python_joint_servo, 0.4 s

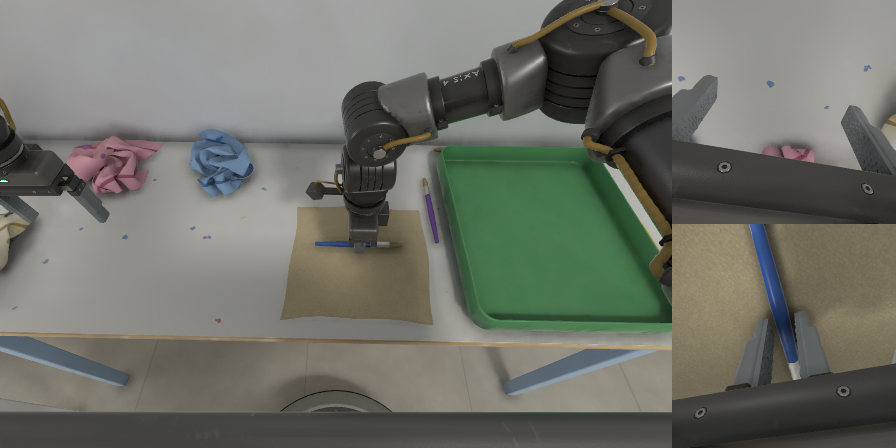R joints 96 4 -114 101 -66 2 -84, 466 -46 17, 0 0 -100, 100 -2 0, 20. L joints -42 129 24 114 -57 16 141, 445 451 137, 0 0 -100, 0 100 0, 110. Torso joints 643. Base. Head 0 55. Camera 123 0 568, 57 0 -82, 0 -100 0
right.servo_j([1.680, 0.075, -1.991, 1.755, -1.144, 0.034, -1.459])
right.gripper.move(0.020)
left.servo_j([-0.730, 2.246, 0.426, 1.993, -0.993, 0.278, 2.460])
left.gripper.move(0.110)
torso.move(0.643)
base.move(0.000, 0.000, 0.000)
head.move(0.001, 0.959)

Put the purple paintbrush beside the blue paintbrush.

right.servo_j([1.724, 0.087, -1.962, 1.786, -1.168, 0.071, -1.439])
head.move(0.002, 0.959)
